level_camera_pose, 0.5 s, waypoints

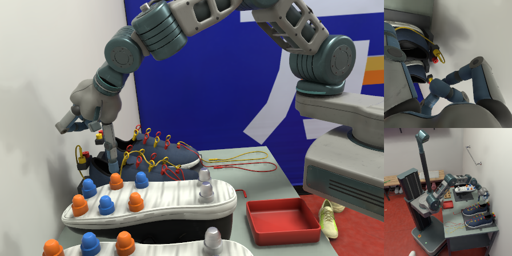R -284 233 659, -61 72 33, -59 -69 42, 84, tips 0 -127 135, 7 0 128, 0 -24 98, -7 0 129. Base. Camera 433, -2 34 94, 100 7 0
R429558415439572533441431542084t500500500i500500500m500500500r500500500 B500500500

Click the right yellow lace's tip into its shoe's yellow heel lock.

R425567416439572533441431542084t500501500i494500495r506500495
